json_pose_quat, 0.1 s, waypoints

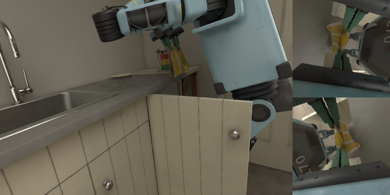R 272 -21 1085, -28 20 -94, 95 -5 -30, 3. L 276 63 1085, -29 -33 -90, -96 4 29, 5. Base. Camera -97 839 1064, 57 -78 -26, -82 -56 -12
{"right": {"position": [0.272, -0.021, 1.085], "rotation": [0.173, -0.723, -0.668, 0.035], "gripper": 0.003}, "left": {"position": [0.276, 0.063, 1.085], "rotation": [0.223, 0.693, -0.685, 0.012], "gripper": 0.005}, "base": [0.000, 0.000, 0.000]}

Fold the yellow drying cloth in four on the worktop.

{"right": {"position": [0.273, -0.022, 1.085], "rotation": [0.172, -0.721, -0.670, 0.036], "gripper": 0.000}, "left": {"position": [0.277, 0.063, 1.085], "rotation": [0.224, 0.696, -0.682, 0.014], "gripper": 0.000}}
